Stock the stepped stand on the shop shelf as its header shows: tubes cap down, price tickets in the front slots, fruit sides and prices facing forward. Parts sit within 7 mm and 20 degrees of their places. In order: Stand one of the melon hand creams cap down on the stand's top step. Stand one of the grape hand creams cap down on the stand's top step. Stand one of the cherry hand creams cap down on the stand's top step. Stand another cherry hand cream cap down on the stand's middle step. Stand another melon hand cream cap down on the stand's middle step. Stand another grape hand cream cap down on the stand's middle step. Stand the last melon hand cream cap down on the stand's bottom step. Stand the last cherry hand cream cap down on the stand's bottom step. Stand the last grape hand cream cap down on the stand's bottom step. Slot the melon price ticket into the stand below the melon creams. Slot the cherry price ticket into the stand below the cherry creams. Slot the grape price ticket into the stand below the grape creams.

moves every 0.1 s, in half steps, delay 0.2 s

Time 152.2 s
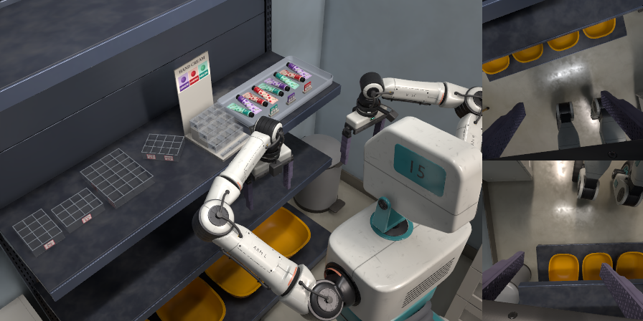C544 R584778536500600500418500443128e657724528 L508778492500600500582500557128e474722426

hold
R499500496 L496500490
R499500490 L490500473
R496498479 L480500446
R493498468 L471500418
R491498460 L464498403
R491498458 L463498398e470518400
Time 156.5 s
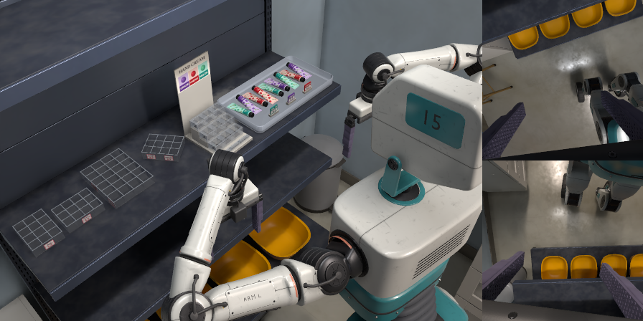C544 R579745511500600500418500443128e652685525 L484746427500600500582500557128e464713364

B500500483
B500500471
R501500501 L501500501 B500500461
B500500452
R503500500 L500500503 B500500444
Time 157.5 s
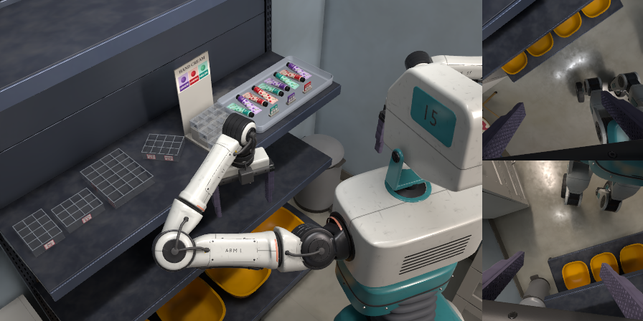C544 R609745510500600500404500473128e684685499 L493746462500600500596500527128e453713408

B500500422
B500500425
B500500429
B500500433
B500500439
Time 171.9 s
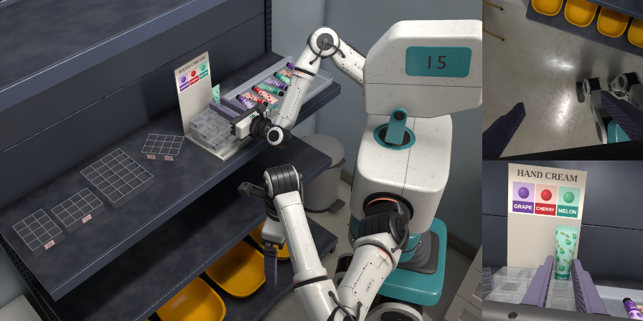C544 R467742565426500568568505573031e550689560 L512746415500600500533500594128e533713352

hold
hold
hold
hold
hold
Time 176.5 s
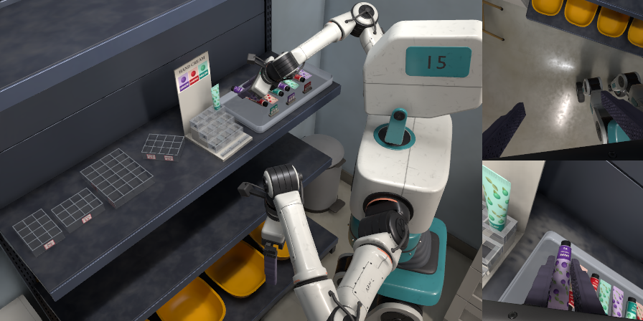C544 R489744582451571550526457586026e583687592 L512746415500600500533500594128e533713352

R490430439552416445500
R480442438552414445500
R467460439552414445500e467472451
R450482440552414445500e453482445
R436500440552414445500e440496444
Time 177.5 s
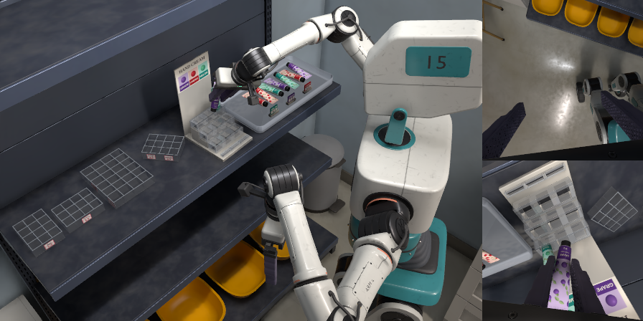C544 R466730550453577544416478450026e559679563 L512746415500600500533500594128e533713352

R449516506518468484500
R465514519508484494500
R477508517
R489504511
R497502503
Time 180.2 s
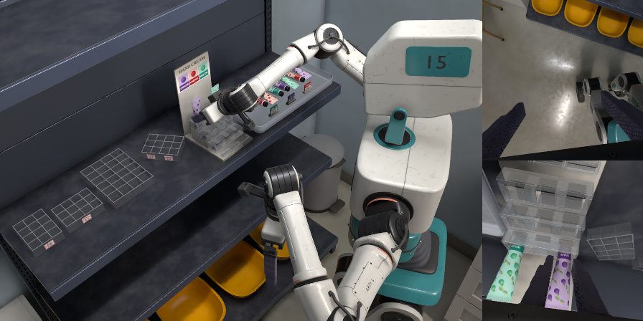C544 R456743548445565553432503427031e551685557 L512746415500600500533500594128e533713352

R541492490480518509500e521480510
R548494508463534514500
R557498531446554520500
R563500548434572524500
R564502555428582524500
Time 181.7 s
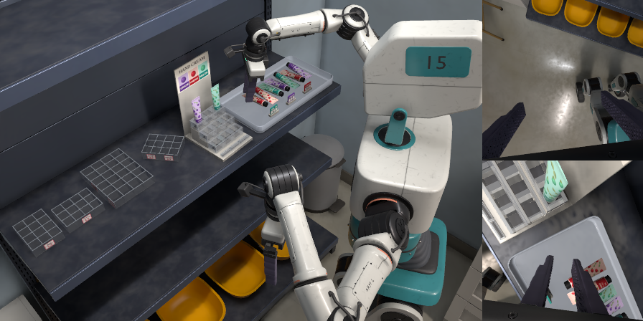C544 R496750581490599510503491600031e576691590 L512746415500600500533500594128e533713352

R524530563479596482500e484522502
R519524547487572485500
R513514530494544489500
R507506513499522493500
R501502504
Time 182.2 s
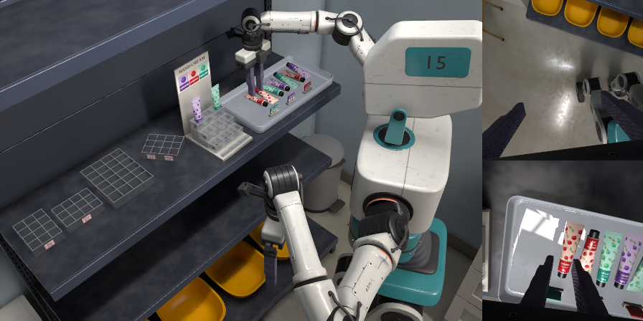C544 R502757596505600493571501570031e573696591 L512746415500600500533500594128e533713352

hold
hold
R500510500
R501522499
R500534500
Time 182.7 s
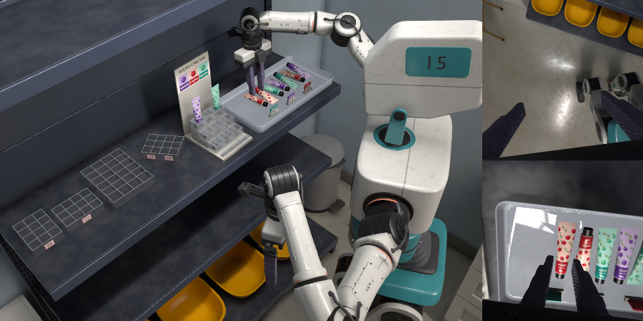C544 R502758596506600493573500568031e572696591 L512746415500600500533500594128e533713352

R500538500501500501500
R499534499
R499524499
R499514499
R499508499500500500488
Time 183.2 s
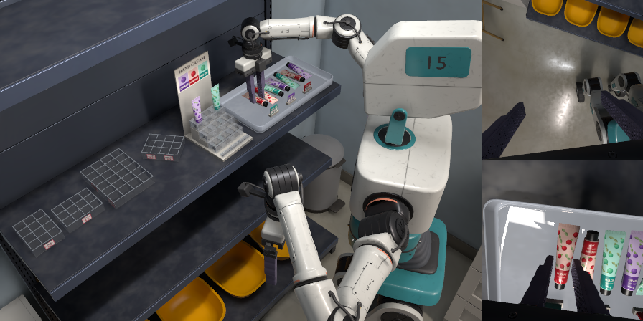C544 R502766596506600494573500568031e573699593 L512746415500600500533500594128e533713352

R500504500
R500502500
hold
R500500500
R500490500
R499478499500500500490
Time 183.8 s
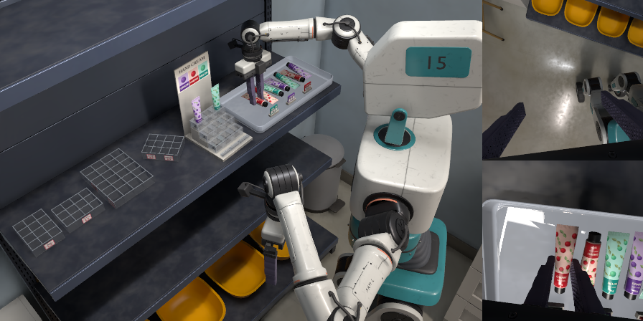C544 R502767596506600494573500568027e573700593 L512746415500600500533500594128e533713352

R496458493504500504500
R490442482510498513500
R481436465523498525500
R473434448533498535500e549442493
R466434438538498541500
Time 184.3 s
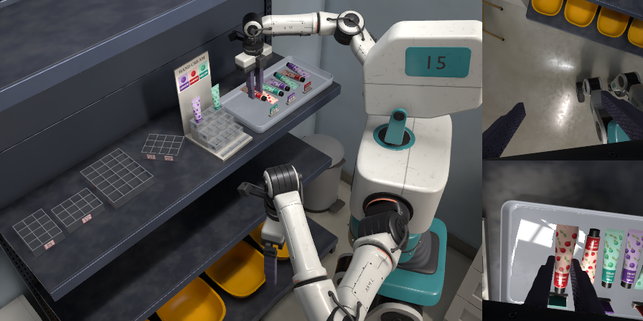C544 R499756592496600503572501569026e577693592 L512746415500600500533500594128e533713352

R464434434541496544500
R464436434543496545500
R463436432543498545500
R456444434543498545500
R447456437544498544500e457470441
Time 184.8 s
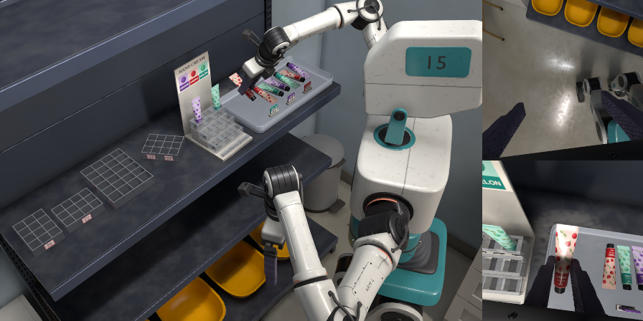C544 R490737574456581540570502571026e584677584 L512746415500600500533500594128e533713352

R436472440544498544500e430486431
R425488442544498544500
R420496450543498542500
R425500459536498538500
R436506485524496527500e435538455
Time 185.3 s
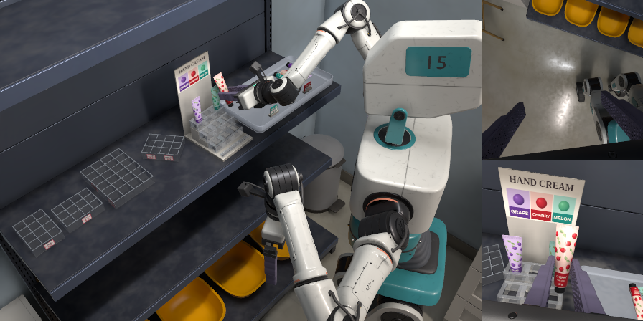C544 R472731558432534564568500573026e565673562 L512746415500600500533500594128e533713352

R449510509514498514500e458544495
R466510520e477532511
R480508517
R492504511
hold
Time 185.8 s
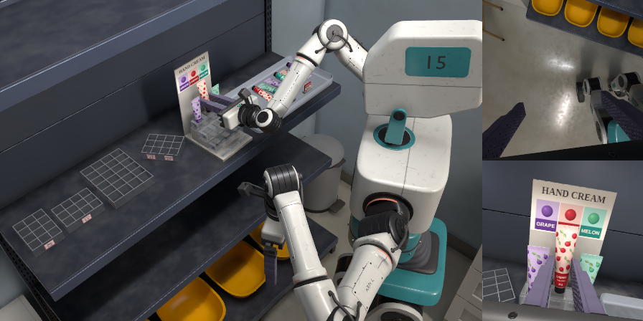C544 R459733558427517567568499574026e554682558 L512746415500600500533500594128e533713352

hold
hold
R501508499497502503500
R501516499496502504500
R503522497
R504524496499500501500
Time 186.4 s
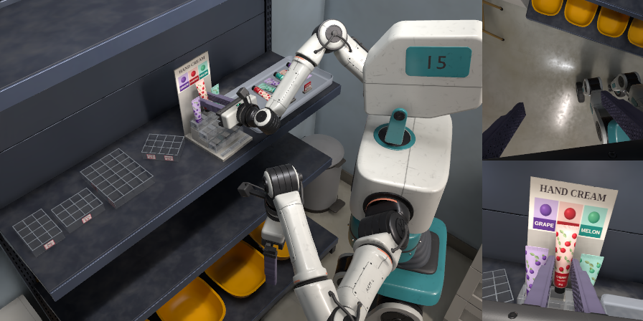C544 R459734559428517567568501573026e553683558 L512746415500600500533500594128e533713352

R501520499500500503500
R499516501504500504500
R501514501511500511500
R506516494517500520510
R506514494514500517505
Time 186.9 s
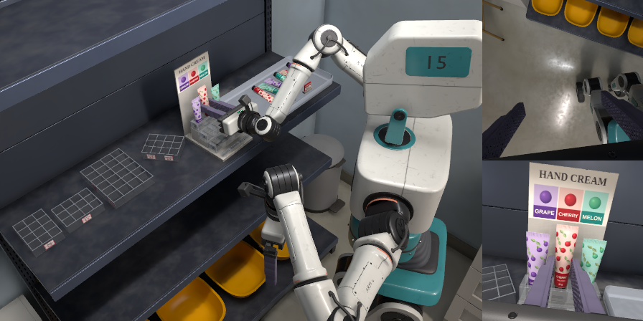C544 R459740558427513567568503573026e550687557 L512746415500600500533500594128e533713352

R503506494510500510500
hold
hold
hold
hold
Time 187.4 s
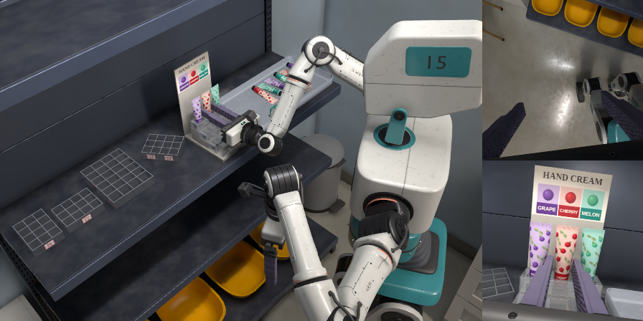C544 R460742557426499568568503574031e546691553 L512746415500600500533500594128e533713352

hold
hold
hold
hold
R506500497
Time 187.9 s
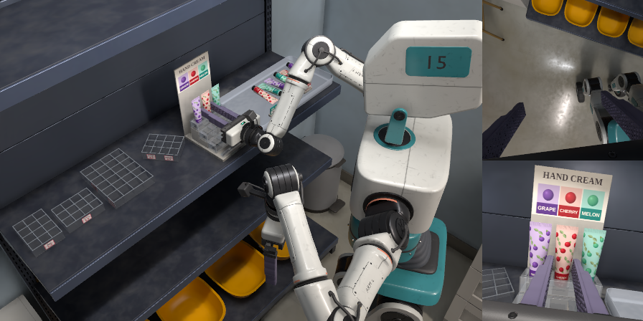C544 R460742557426500568568503574031e546691553 L512746415500600500533500594128e533713352

R513498490e501492490
R524494481
R534490480499500499500
R548492500493502493500
R561496532487502485500
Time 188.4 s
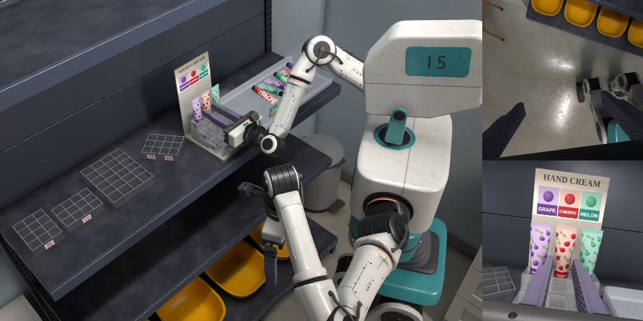C544 R464741554426500567567502574031e547688552 L512746415500600500533500594128e533713352

R573500566479500476500e578452586
R581506589474502469500e607454608
R580518601473502468500e622474615
R573530606472502469500e628496610
R566536604472502469500e627524605
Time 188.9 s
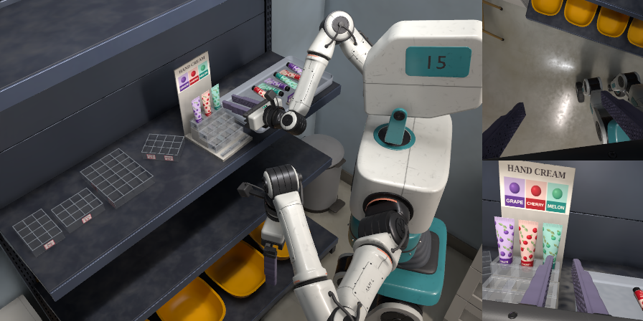C544 R483741569429526566568501573031e570678576 L512746415500600500533500594128e533713352

R561540600472502469500e621566608
R559542600473502470500e611602601
R557540599474502472500e598612580
R544530578481502476500e570584549
R530518549490502485500e536554524
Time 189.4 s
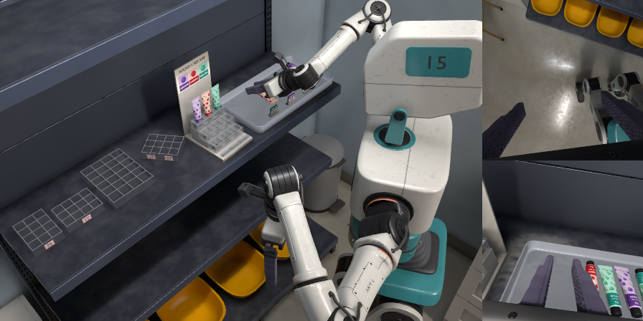C544 R500752597442561555570501572031e603698603 L512746415500600500533500594128e533713352

R514508523496500493500
hold
R500500503
R500500500500502500500
hold
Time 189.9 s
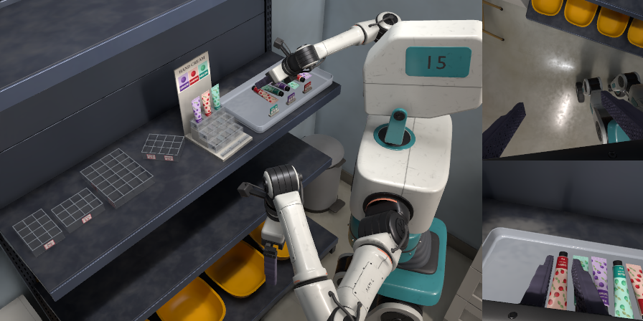C544 R506755606449570549570500572031e608705606 L512746415500600500533500594128e533713352

R500500500
R500510500
R500520500
R499532501499500499500e494520506
R499538501e494522506
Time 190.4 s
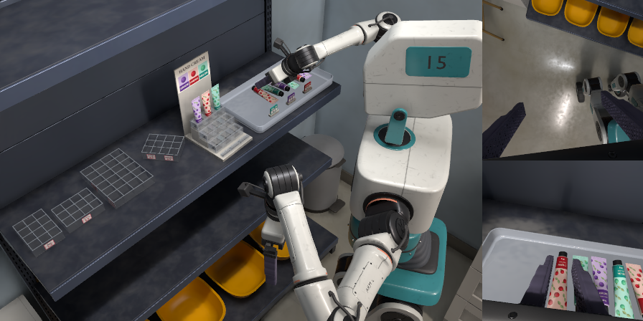C544 R506757606449570550570500571031e607706606 L512746415500600500533500594128e533713352

R500534500e494514503
R500524497
R499516499
R499510499500500500488
R499504499
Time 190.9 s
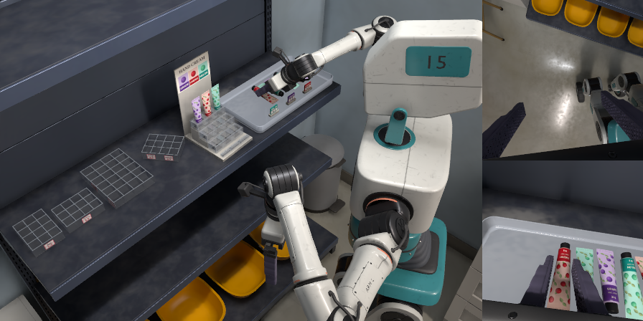C544 R506765606450571549570500571031e606709607 L512746415500600500533500594128e533713352

R500502500
hold
hold
hold
R500498500
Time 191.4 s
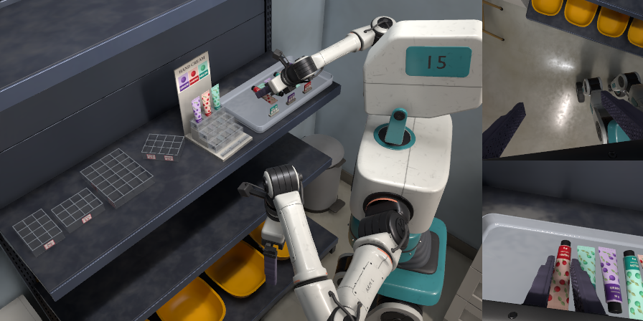C544 R506766606450571549570500571027e606710607 L512746415500600500533500594128e533713352

R500490500
R499480499501498499490
R496464493506492494500
R494452483513484487500
R486450463525464474500
R478456445538444462500e460448478
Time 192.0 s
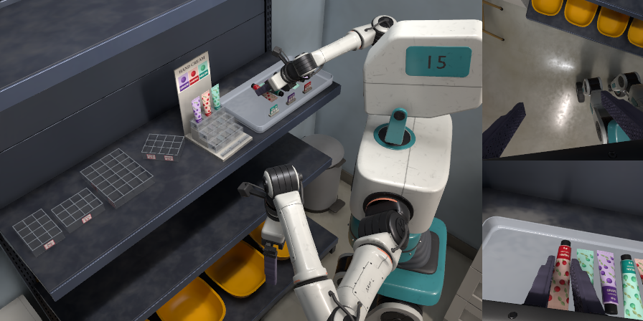C544 R505760605450571549567496574026e605707606 L512746415500600500533500594128e533713352

R474462435546432453500e453442471
R473464431548428449500e450442465
R470464428548424449500e449446461
R471466427549422450500e452450458
R473466428549422450500e453454454
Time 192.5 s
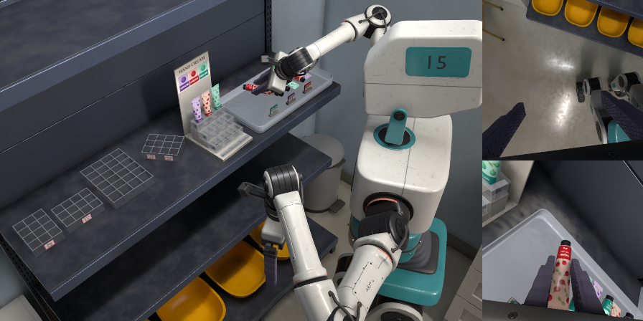C544 R499748589451572548506447585026e592692598 L512746415500600500533500594128e533713352

R471466429549424450500e456456451
R468466429549422450500
R464470431549422450500
R456480437548422452500
R444490442548420452500
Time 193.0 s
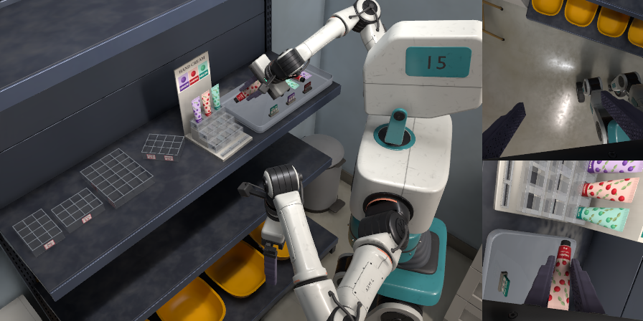C544 R490739569451574546429435528026e579680585 L512746415500600500533500594128e533713352

R437496447549420453500
R435500449548420454500
R438504458544428459500e449502449
R445510471535442467500e457506455
R462514485523462480500
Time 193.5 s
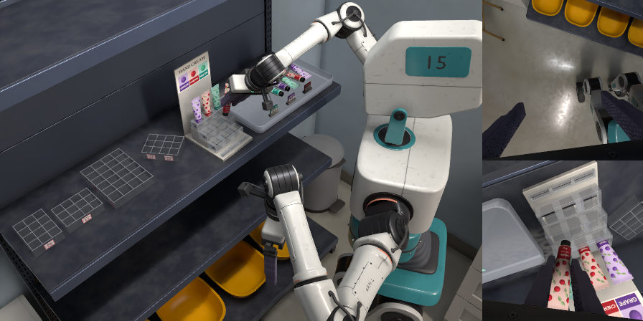C544 R474737554452576544418479446026e564679570 L512746415500600500533500594128e533713352

R479514496510482490500
R493506501503494497500
R499502501
hold
R500500500500500500500
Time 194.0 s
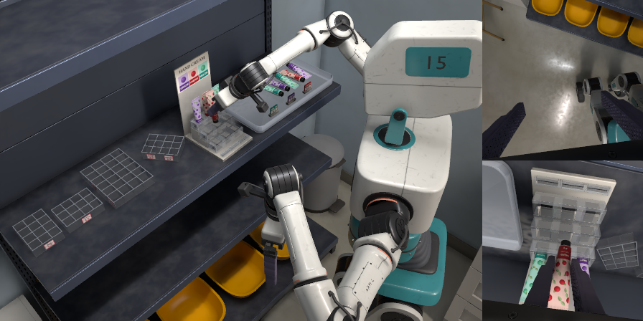C544 R467740551452576543432499426026e560681567 L512746415500600500533500594128e533713352

R500500500501500499500
R501508501504500496500
R503516500506500494500
R504522499
R506522497
R501518499501500501500
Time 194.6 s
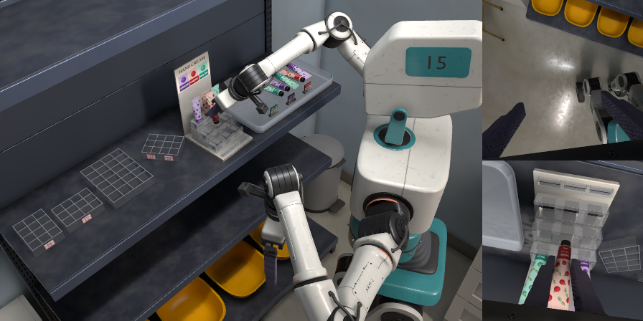C544 R467743551454577545432503426026e558682566 L512746415500600500533500594128e533713352

R499514501504498504500
R500516500511500511500
R504518496517500517510
R504514496516500515505
R504510496509500511500
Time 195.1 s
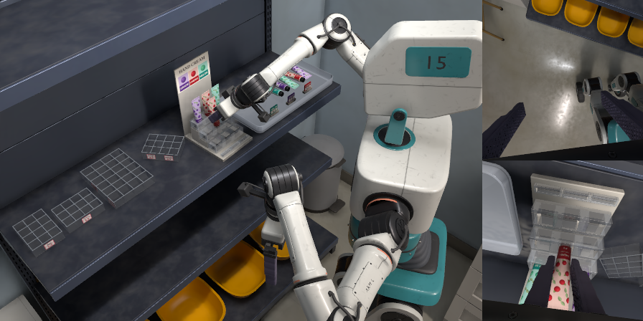C544 R468748551449571550432503426026e558682565 L512746415500600500533500594128e533713352

hold
hold
hold
hold
hold
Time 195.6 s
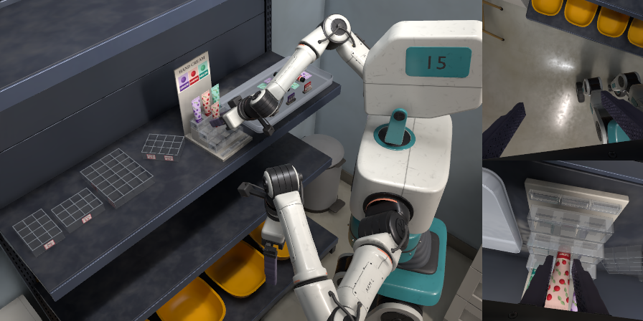C544 R469749550445564553432503426031e557682564 L512746415500600500533500594128e533713352

hold
hold
R504498496
R513496490
R521494481
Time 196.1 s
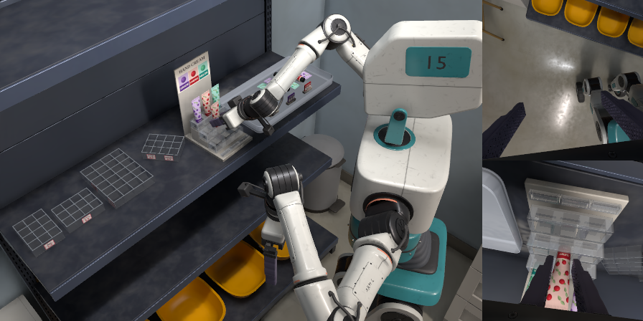C544 R469749550445564553432503426031e557682564 L512746415500600500533500594128e533713352

R530492479497504500500
R537494494483516506500
R541496515465532513500
R544498546446552520500
R547498569434570524500e554512579
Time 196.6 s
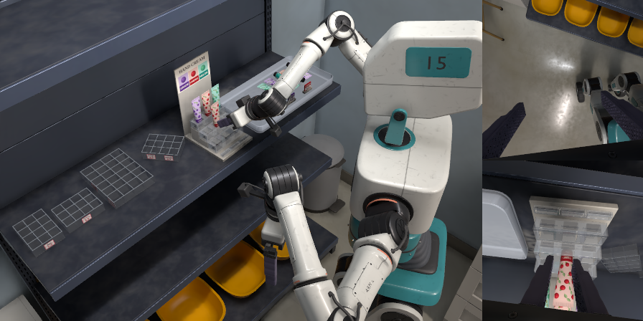C544 R478747548448568551424490436031e561680567 L512746415500600500533500594128e533713352

R549502579431582524500e558516577
R549502579432586520500e557522570
R547500577435590517500e556526560
R549502579441594515500e551526551
R549506579446596509500e543526542
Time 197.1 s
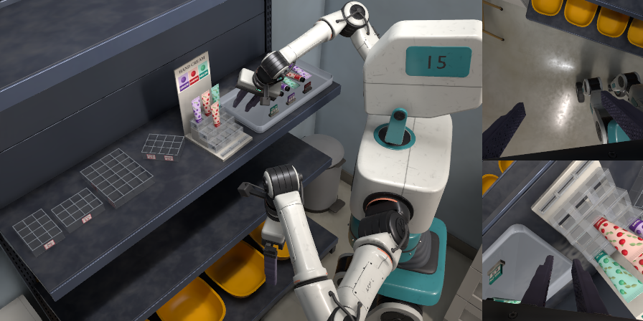C544 R491747568465587535413456523031e577685587 L512746415500600500533500594128e533713352

R547512577451598505500e537526537
R546518576455602500500e528524528
R547522577459604496500e523522522
R547524577463604492500e516522518
R546524576469604489500e507520513
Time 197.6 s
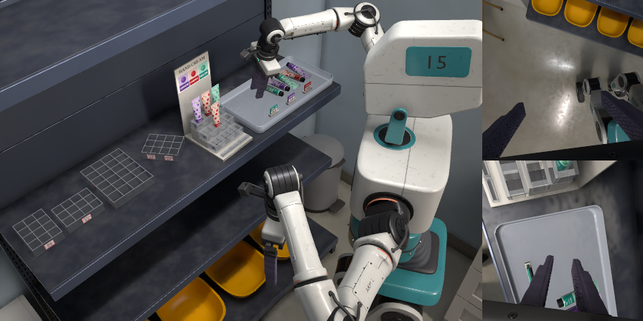C544 R504751590486598514479483596031e587692596 L512746415500600500533500594128e533713352

R544522575474602483500e497516506
R543518568480594480500
R531514551489570483500
R519510532494544489500
R509504514497522494500
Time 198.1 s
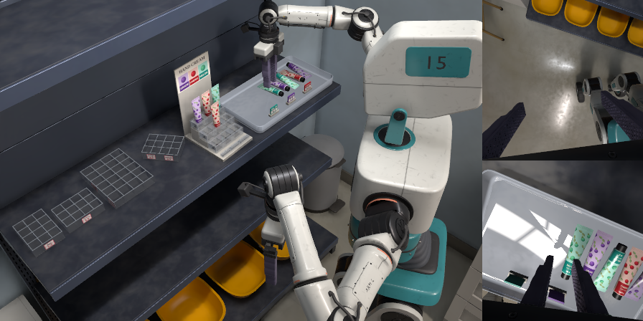C544 R515756608504600495561502579031e586697598 L512746415500600500533500594128e533713352

hold
hold
hold
R500514500503500500500
R499528499
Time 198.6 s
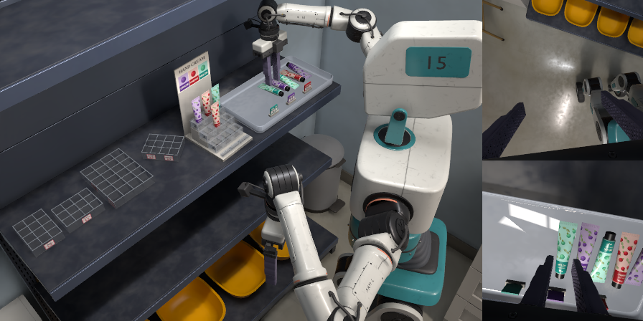C544 R516757610506600493569501572031e585697598 L512746415500600500533500594128e533713352

R499540499501500499500
R501544499501500499500
R501534499
R499520499500500500488
R499508499
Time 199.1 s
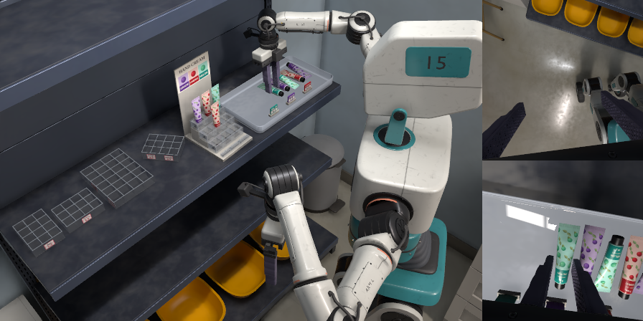C544 R516766610507600495569499572031e586700600 L512746415500600500533500594128e533713352

hold
R500500500
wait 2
R500498500
R500490500500500500490
R499476499501500501500
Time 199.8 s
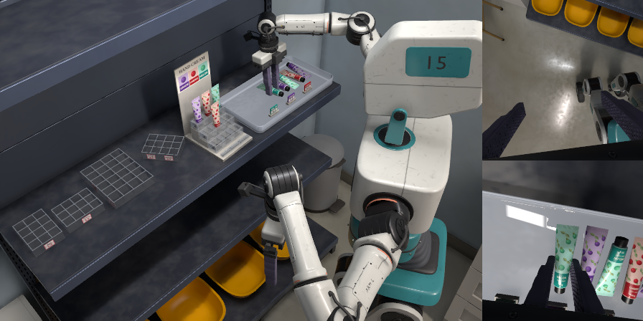C544 R516768610507600494569499572027e586701600 L512746415500600500533500594128e533713352

R491460492506500506500
R483450480513500513500
R466448458523500525500
R452452438534498537500
R444456428541498544500
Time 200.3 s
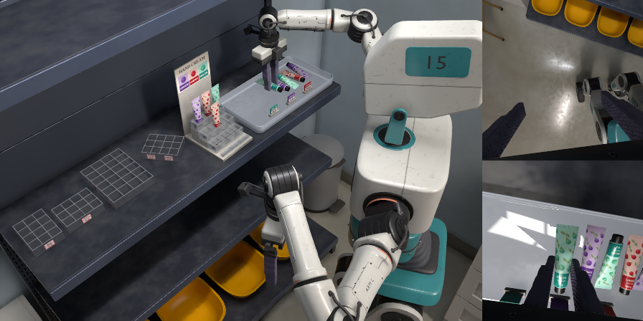C544 R513758607500600502569499572026e590696599 L512746415500600500533500594128e533713352

R440458424543498548500
R439458423543498548500
R440458421543500548500
R440458421543500548500
R439460423543498548500e433450431
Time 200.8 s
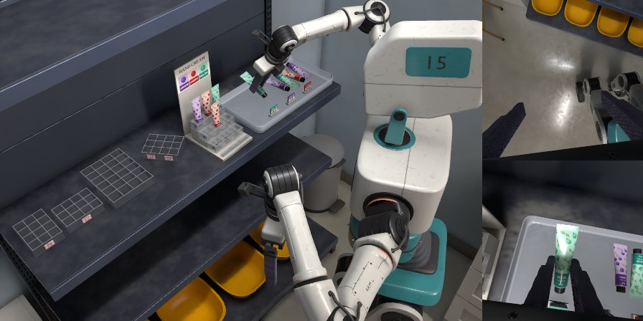C544 R498746587459582540569499573026e590685593 L512746415500600500533500594128e533713352

R436466423543498548500
R434474424543500548500
R437490435538500541500
R443502449531498534500
R462510471520498523500
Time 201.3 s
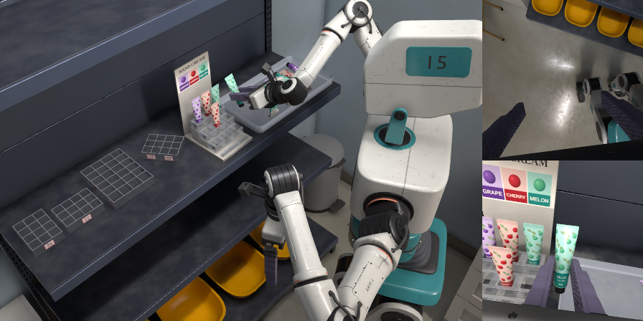C544 R480738565432535565569499573026e565678570 L512746415500600500533500594128e533713352

R480512489509498511500
hold
R499502501
hold
hold
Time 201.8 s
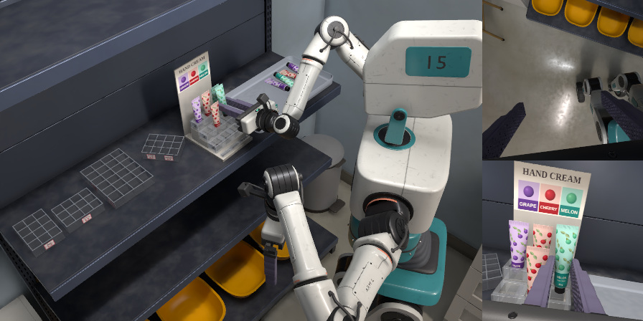C544 R473740560428517567568500573026e557682563 L512746415500600500533500594128e533713352

R500508500e497500494
R500516500499500501500e493504493
R501522499
R504524496
R501520499
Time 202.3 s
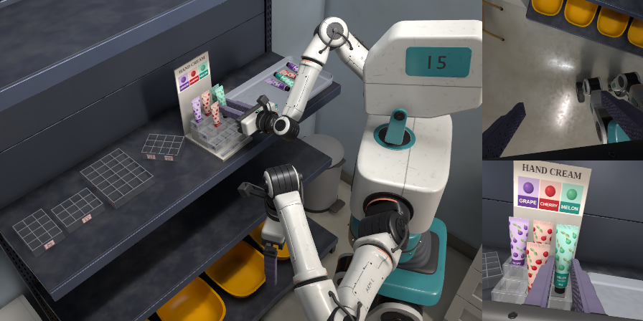C544 R473742560428517567568501573026e555683562 L512746415500600500533500594128e533713352

R499514501504500504500
R501514501510502513500
R506516497516500518500
R506512494516500515500
R503506494510500510500
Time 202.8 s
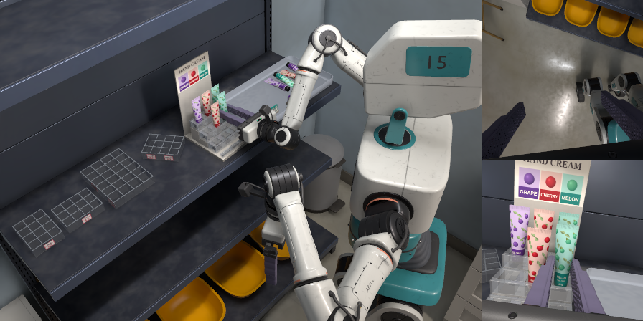C544 R474747559427507568568501573026e550689559 L512746415500600500533500594128e533713352

R503502497
hold
R500500500500500500500
hold
R500500500500500500510
R500502500500500500505
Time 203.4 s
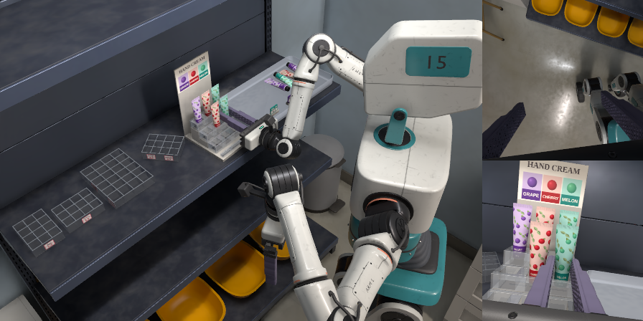C544 R474748559427500568568501573026e547691557 L512746415500600500533500594128e533713352

hold
hold
hold
hold
R501498499
R506498494
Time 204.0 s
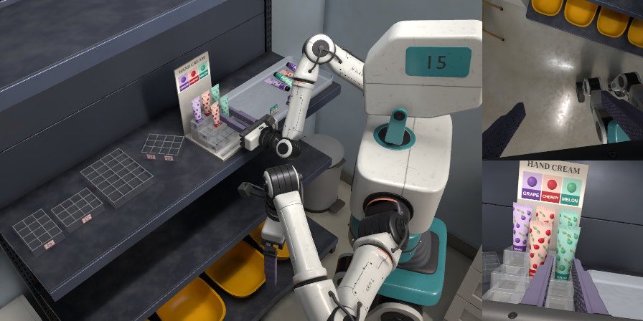C544 R474748559427500568568501573031e547692557 L512746415500600500533500594128e533713352

R511496489
R521494481
R531492480497500497500e506486491
R537494494487500487500
R538496515479502476500
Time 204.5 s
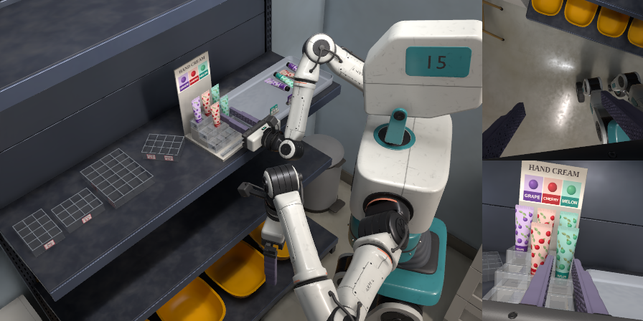C544 R478747556427501568568501573031e548690555 L512746415500600500533500594128e533713352

R540500545466502463500
R543502565456500454500
R546502570453500451500
R547502572452500449500e632502602
R549502576452500449500e618520583
